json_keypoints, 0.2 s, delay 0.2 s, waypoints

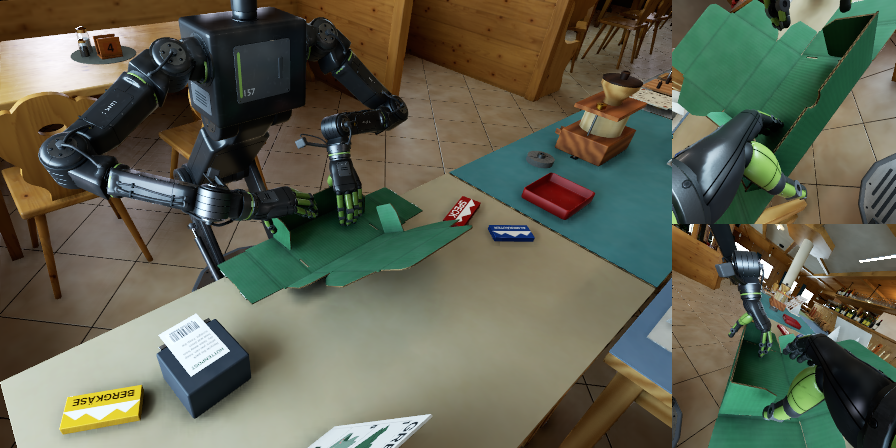R 388 -121 884, -5 49 -87, 25 85 46, 87, tips 15 -4 124, 21 98 125, 4 98 125, -13 99 122, -27 95 107. L 338 71 799, -4 1 -100, -93 37 4, 96, tips 16 8 123, 21 -106 124, 4 -107 125, -13 -107 122, -28 -104 102. Base. Camera 1067 -601 1517, -58 53 -62, 64 77 6
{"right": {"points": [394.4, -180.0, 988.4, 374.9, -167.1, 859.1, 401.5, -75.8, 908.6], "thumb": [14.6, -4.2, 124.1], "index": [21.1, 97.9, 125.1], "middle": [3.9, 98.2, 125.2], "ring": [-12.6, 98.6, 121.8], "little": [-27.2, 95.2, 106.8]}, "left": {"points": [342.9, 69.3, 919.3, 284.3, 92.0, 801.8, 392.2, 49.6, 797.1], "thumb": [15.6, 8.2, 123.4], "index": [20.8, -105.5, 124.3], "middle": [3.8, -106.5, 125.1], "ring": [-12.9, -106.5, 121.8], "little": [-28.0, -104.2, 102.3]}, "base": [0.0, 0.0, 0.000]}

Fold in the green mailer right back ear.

{"right": {"points": [393.5, -188.3, 981.6, 386.9, -172.6, 851.1, 421.1, -85.0, 904.8], "thumb": [14.6, -4.6, 124.1], "index": [21.1, 98.3, 125.0], "middle": [3.9, 98.8, 125.1], "ring": [-12.5, 99.1, 121.7], "little": [-28.1, 99.0, 104.9]}, "left": {"points": [343.7, 71.5, 910.6, 285.7, 93.8, 795.4, 382.6, 55.7, 786.6], "thumb": [15.7, 8.0, 123.6], "middle": [2.9, -93.5, 127.1], "ring": [-12.9, -106.7, 121.8], "little": [-27.9, -102.9, 103.0]}, "base": [-0.2, 0.5, 0.000]}
